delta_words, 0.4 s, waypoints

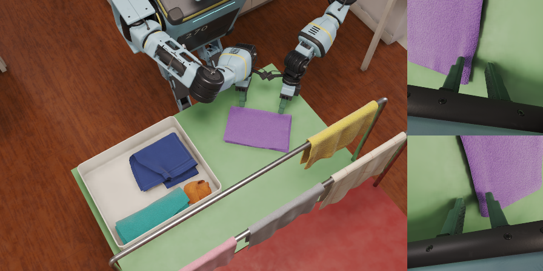R 89 1560 1023, -2 89 -45, -22 -45 -87, 34. L 241 1563 989, -20 90 -39, 23 43 87, 34. Base. Camera 2372, -4 87 49, 100 4 0

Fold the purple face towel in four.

R right 3 up 10 away 12 tipaway 0 L right 3 up 10 away 13 tipaway 0 B500500500
